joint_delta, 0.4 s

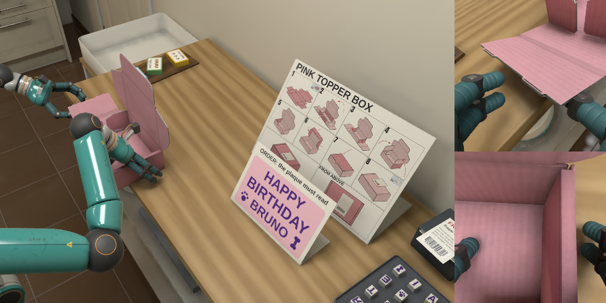R joints 81 39 -41 110 39 -104 149, 577 -86 23, 53 -2 -85, 9 -99 7, 100, tips 0 -59 146, 12 58 147, -12 58 147. L joints 24 47 15 130 62 -63 65, 515 257 42, 72 -49 -49, -67 -68 -31, 51, tips 0 35 146, 12 -33 146, -12 -33 147. Torso joints 390. Base. Camera 282 -934 912, 41 60 -69, 83 -56 0

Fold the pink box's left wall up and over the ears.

R504493479486490492496503t500497500i500500500m500500500 L543460444513430476614499t500499500i500500500m500500500 B500500500
